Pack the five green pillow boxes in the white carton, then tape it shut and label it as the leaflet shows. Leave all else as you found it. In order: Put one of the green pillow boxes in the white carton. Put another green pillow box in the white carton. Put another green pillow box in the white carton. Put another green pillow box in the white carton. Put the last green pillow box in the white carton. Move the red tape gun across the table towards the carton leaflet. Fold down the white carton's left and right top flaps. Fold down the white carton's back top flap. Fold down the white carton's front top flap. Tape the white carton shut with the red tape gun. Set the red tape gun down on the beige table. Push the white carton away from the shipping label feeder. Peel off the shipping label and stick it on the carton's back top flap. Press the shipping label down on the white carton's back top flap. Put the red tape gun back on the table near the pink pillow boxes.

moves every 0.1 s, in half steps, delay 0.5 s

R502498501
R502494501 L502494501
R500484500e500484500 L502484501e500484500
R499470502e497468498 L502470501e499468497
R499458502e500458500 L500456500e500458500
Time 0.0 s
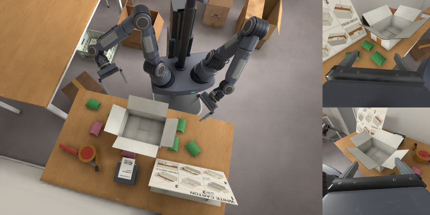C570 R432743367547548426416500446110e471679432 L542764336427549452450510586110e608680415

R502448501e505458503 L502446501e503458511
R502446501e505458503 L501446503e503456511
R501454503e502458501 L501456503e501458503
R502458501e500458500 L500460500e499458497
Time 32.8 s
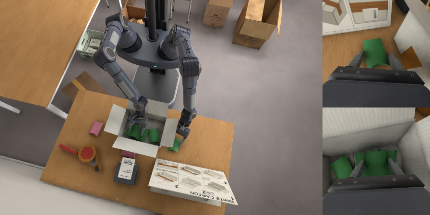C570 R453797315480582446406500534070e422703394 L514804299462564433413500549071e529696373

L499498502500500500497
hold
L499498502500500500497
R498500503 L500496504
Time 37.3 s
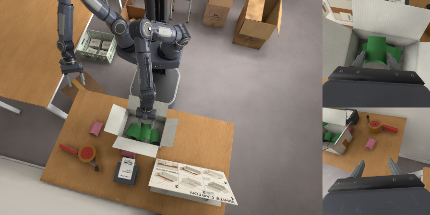C570 R367755378510567427401500486070e382658469 L471773317492585447401500515062e472676410

L510562494
L510564494
L509556496
L507542497500500500509
L505532499
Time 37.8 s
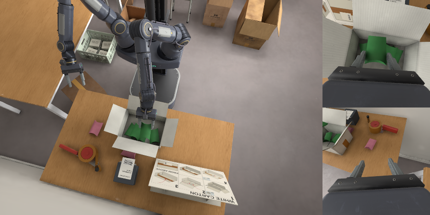C570 R367755378510567427401500486070e382658469 L472776317493585447401500514062e472677408

L505526499
L503516499
hold
L502498501
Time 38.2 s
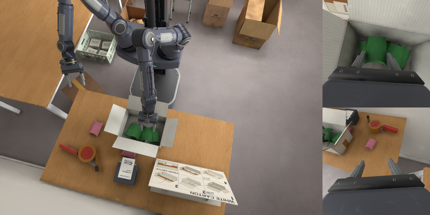C570 R367755377510567427401500486070e382658469 L473788315493585447401500514062e475682399

hold
hold
hold
L500472504
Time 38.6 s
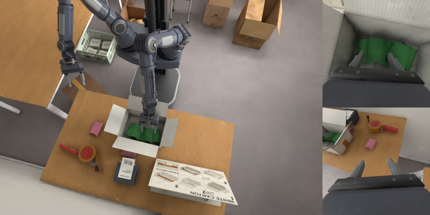C570 R367755377510567427401500486070e382658469 L473793315493585448401500514071e477684396

L498442508
L493416512
L494402510
L495394509
L497396505
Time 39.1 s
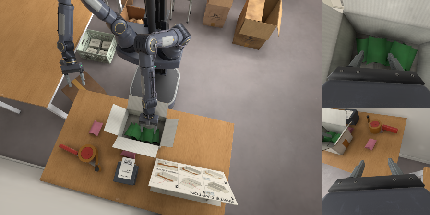C570 R367755377510567427401500486070e382658469 L474791315493585447401500513071e476683398

L501416503
L502438501
L502468501
L502488501
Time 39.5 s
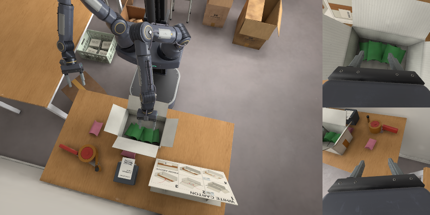C570 R367755378510567427401500486070e382658469 L472771317493585447401500514071e471675411

hold
hold
hold
hold
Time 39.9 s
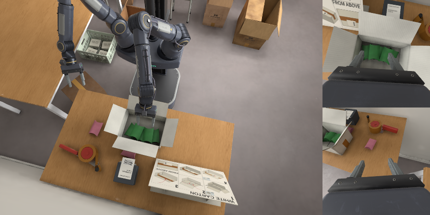C570 R367755378510567427401500486070e382658469 L471758317493585448401500514071e471672417

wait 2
B503501502
B512504507
B525509515
B538515524
R503500495500500500500 B548519530
B554522534
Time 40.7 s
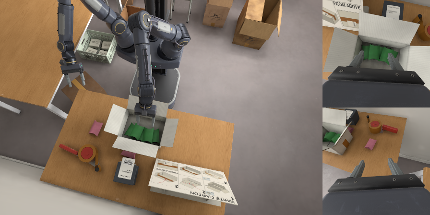C570 R367755377510567427401500486070e382658469 L472758317493585448401500514071e471672417

R502500501 B557523536
B557522536
B555521534
B549519531
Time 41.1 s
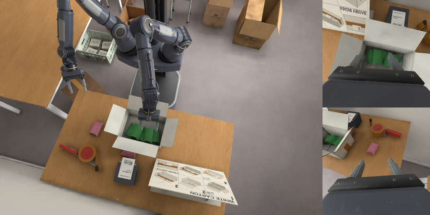C570 R374755359514567427402500481070e385658447 L482757304496585447400501508071e477672401

L503500502 B538515524
B527511517
B514506509
hold
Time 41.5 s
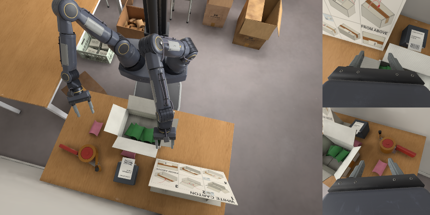C570 R391755323522567429404500471070e392658412 L504758280502585447400500498071e489672376

hold
hold
hold
hold
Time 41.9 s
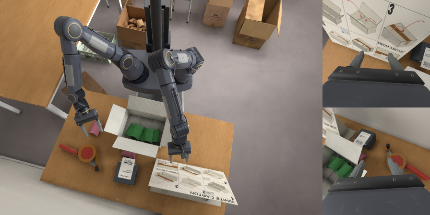C570 R404755302526567431407500465070e398658395 L519758266505585447400500491071e496672364

hold
hold
R493498496497486512500 L521498512497504501500
R484500488493472524488 L543498526495510501500
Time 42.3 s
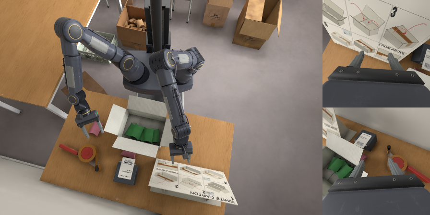C570 R404755302526567431407500464070e398658394 L519758266505585447400500491071e496672363

R477502484491458534500 L564496541490516501500
R473504484490452540500 L573496549489520503500
R472506485490450540500 L580496553488522504500
R470510487491450542500 L585496553487522502500
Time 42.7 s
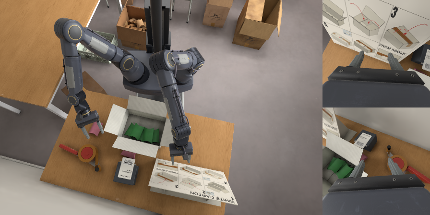C570 R404755301527567431407499463070e398658394 L520758266505585447400500491071e498671364

R471514490493450540500 L584494555487522502500e687478542
R473516491494450538500 L582494554487524502500e657494550
R474518494494450538500 L584494555487524502500e618502552
R474520496495450536500 L582494554487524502500
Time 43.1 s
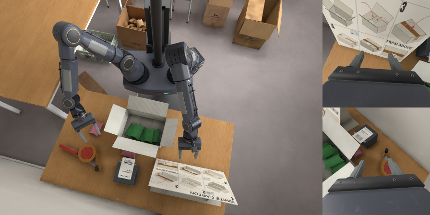C570 R398756297530570435427474437061e395661389 L533757274497581441400499504071e527657367

R473522498497450536500 L579494552487522502500
R472522500497448536500 L575496550487522502500
R474522501498448534500 L561498541490518501500
R473524502499448532500 L546498532493512500500
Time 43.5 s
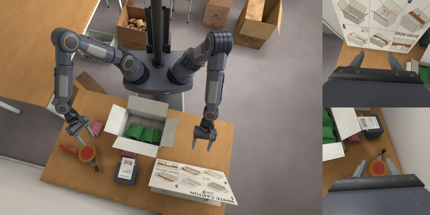C570 R392760295532576443466453418058e391665384 L551756286485575435402498520071e561654377

R475526503500448531500 L525498517497506501500
R475526503503448530500
R475522503503448530500 L499500502
R475522503504448528500
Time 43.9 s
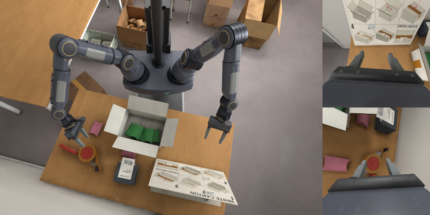C570 R386764294530583453511448415058e389668380 L567755296474568432406499535071e569654384

R474522505505448526500
R474522505505448526500
R475520503506448525500
R475518503507450523500
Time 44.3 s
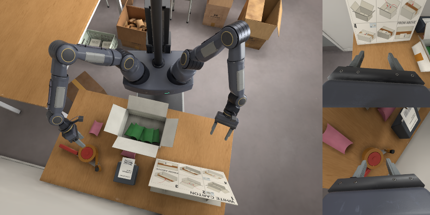C570 R380770294527590466553456427058e387673374 L572755299471567432408500539071e570655384

R475516503507450523500
R476516502510448522500
R477514500511448521500
R476512497511450521500
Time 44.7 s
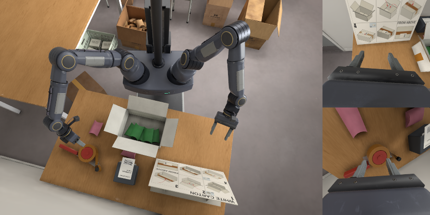C570 R375775295519596478584473454058e386677369 L571755299471567432408500539071e570655384

R476508497514450520500
R477506496514450520500
R477506496516450519500
R479502492516452519500
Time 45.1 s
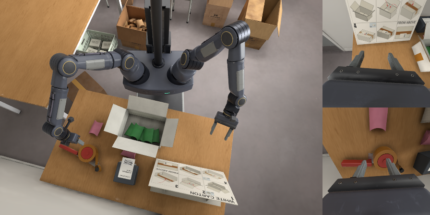C570 R369779295509599491599490489058e387681363 L571755299471567432408500539071e570655384

R480500490518452517500
R483498490518452517500
R484496488520452517500
R484494484520452517500
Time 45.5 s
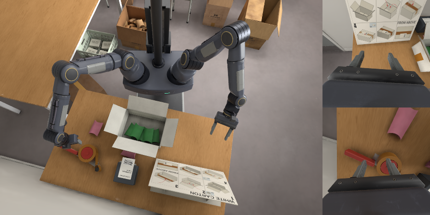C570 R364781294496600501597503526058e388685357 L571755299471567432408500539071e570655384

R487490483520456517500
R488488481522456518500
R492488479525456517500
R491492480523458516500e518524474
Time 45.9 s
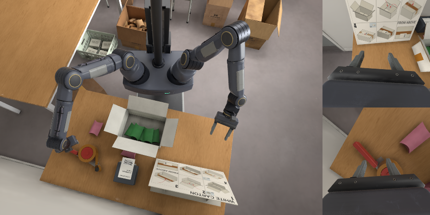C570 R360781292481598511580509559058e392689351 L571755299471567432408500539071e570655384

R492514490514474511500e506524482
R492534498506488506500
R495528501
R498510503
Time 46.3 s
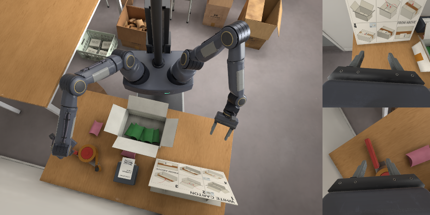C570 R357780287464592518555505584058e397693345 L571755299471567432408500539071e570655384

hold
R501498503
R502502501
R498516503
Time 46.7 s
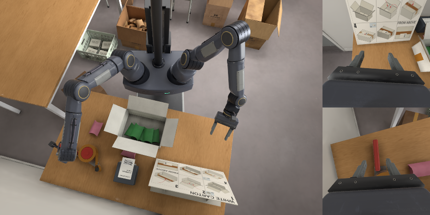C570 R355784285455587519539500592058e397697342 L571755299471567432408500539071e570655384

R494534506
R490552508500502500500
R490558508
R493550508
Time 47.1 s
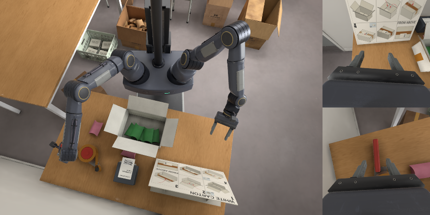C570 R355784285455587519540500592058e397697342 L571755299471567432408500539071e570655384

R494538506500502500460
R495530504498502499460
R495526504498500499460
R498516503500500500460
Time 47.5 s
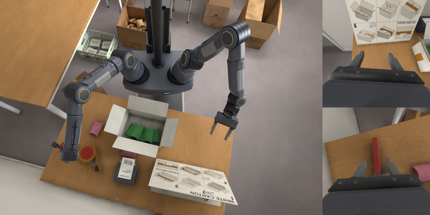C570 R353793286455587520541500591058e396703340 L572755299471567432408500539071e570655384

R499504502500500500463
R502498501
hold
hold
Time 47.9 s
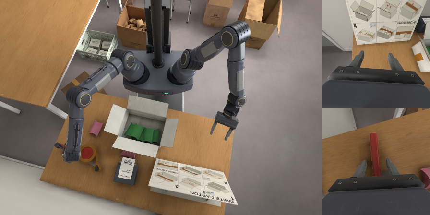C570 R352802287456588520541500591045e395708339 L571755299471567432408500539071e570655384

hold
R502472501
R502446501
R502420501
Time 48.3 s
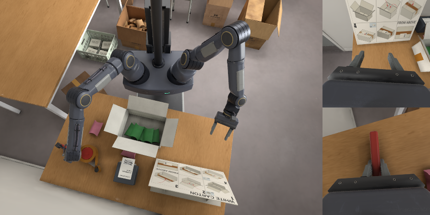C570 R352803287456587520541500591022e395709339 L571755299471567432408500539071e570655384

R501410503
R502404501
R503408502
R502408501
R502408501
